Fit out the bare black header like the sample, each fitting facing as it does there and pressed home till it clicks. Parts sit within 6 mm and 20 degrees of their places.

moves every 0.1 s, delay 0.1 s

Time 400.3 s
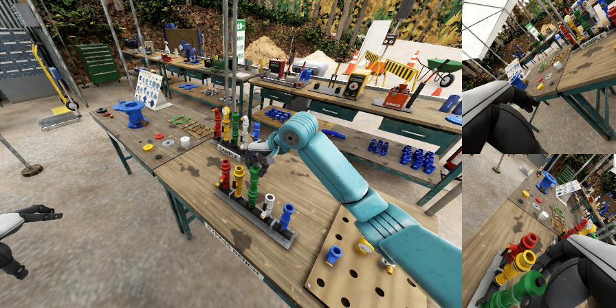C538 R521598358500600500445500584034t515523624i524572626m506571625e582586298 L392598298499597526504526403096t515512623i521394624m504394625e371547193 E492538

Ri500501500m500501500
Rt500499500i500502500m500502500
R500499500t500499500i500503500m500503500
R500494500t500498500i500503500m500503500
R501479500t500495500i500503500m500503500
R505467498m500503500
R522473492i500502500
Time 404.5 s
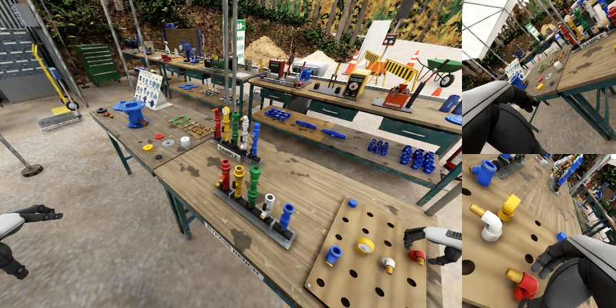C538 R651646312499600500445500584041t515519624i524574626m506575625e621587243 L392598298499597526504526403096t515512623i521394624m504394625e371547194 E492538

R500508500t500505500i500494500m500495500
R500503500t500504500i500494500m500495500
Rt500504500i500494500m500495500
Rt500505500i500493500m500495500
Rt500500499i499498500m500495500
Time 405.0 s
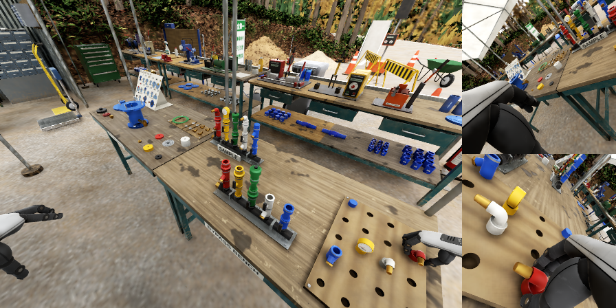C538 R651650312500600500445500584026t515525625i524565626m506567625e620588244 L392598298499597526504526403096t515512623i521394624m504394625e371547194 E492538

Rt500504499i499497499m500499499
Rt500510498i499495498m500497498
Rt501515497i499493498m500495498
Ri499493498m500495498
R499491501t501514497i499492498m500494498
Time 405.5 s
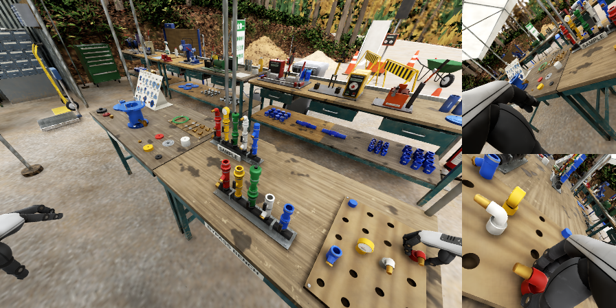C538 R651650312500600500445500584023t515526624i524563626m506565625e620588244 L392598298499597526504526403096t515512623i521394624m504394625e371547194 E492538

R497476502
R489467507
R474468516
R463473523
R457478526
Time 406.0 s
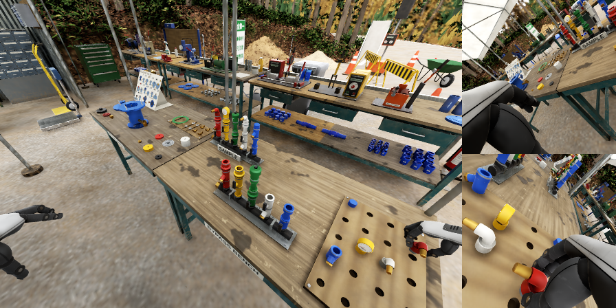C538 R646638316500600500445500584023t515526625i525563626m506565625e621587241 L392598298499597526504526403096t515512623i521394624m504394625e371547194 E492538

R456480527
R455482527
R455483527
R455484527
R455485527
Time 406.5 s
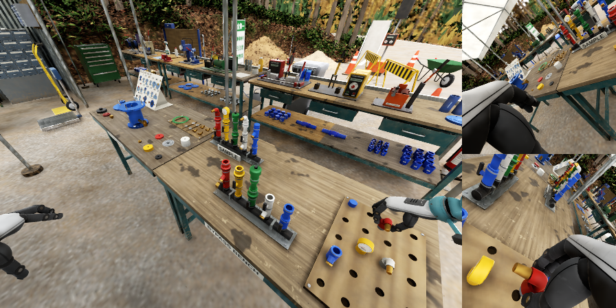C538 R623628330500600500445500584023t515527625i525563626m506565625e620588244 L392598298499597526504526403096t515512623i521394624m504394625e371547194 E492538

R455485526t502514496i498492497
R454485526
R454486526
R454486526
R454487526
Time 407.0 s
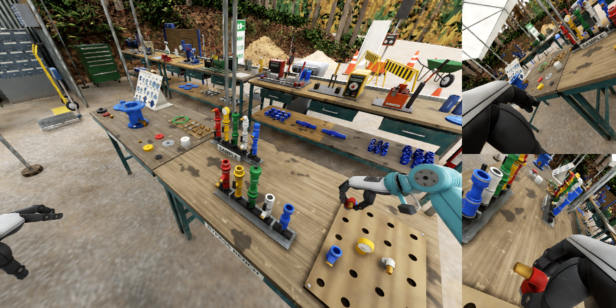C538 R599620343500600500445500584022t515527624i524563626m506565625e617588256 L392598298499597526504526403096t515512623i521394624m504394625e371547194 E492538

R453487526
R453487526
R453487525
R453487525
R452487524
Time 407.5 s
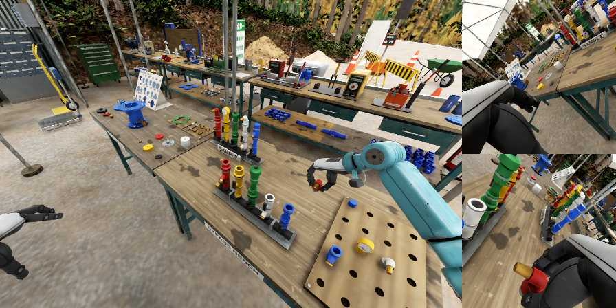C538 R574613357500600500445500584022t515527624i524563626m506565625e608589274 L392598298499597526504526403096t515512623i521394624m504394625e371547194 E492538

R452488524
R452488524
R452488523
R452488522
R451488522
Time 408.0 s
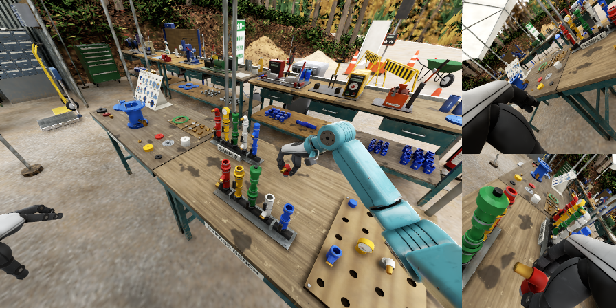C538 R549607370500600499445500584022t515527624i524563626m506565625e591588292 L392598298499597526504526403096t515512623i521394624m504394625e371547194 E492538

R450488521
R450489520
R450489519
R450488517
R449489514
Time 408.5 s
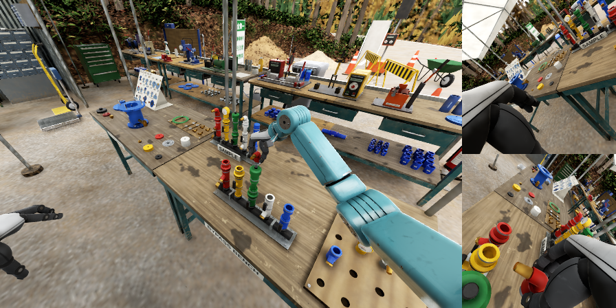C538 R523601381500600499445500584022t515527624i524563626m506565625e570580305 L392598298499597526504526403096t515512623i521394624m504394625e371547194 E492538

R448489510
R452491501
R461493491
R475496489
hold
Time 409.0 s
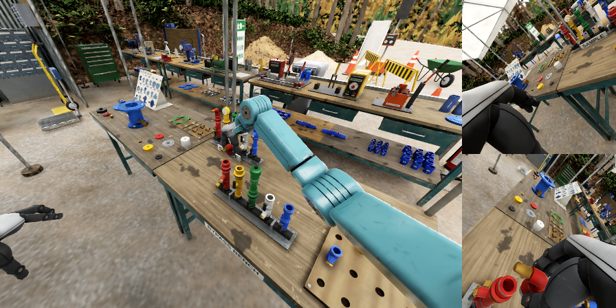C538 R498596383500600500445500584022t515527624i524563626m506565625e552572309 L392598298499597526504526403096t515512623i521394624m504394625e371547194 E492538

R498500499
hold
hold
R499506498501500501500
R498512498502500502500
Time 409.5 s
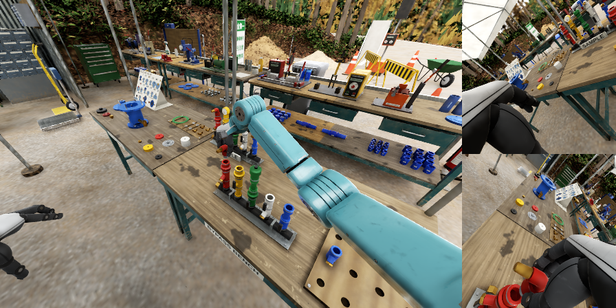C538 R495595382500600500445500584022t515527624i524563626m506565625e550572309 L392598298499597526504526403096t515512623i521394624m504394625e371547194 E492538

R499514499
R500512500501500501500
R500510500
R500508500
R500505500
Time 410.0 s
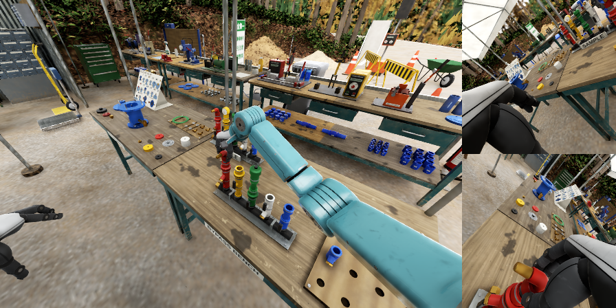C538 R494602381498600502445497584022t515527624i524563626m506565625e552577307 L392598298499597526504526403096t515512623i521394624m504394625e371547194 E492538

hold
hold
hold
R500503500t502511498i499494499m500495499
R500506500t501504499i500498499m500498499
Rt500499500i500501500m500501500
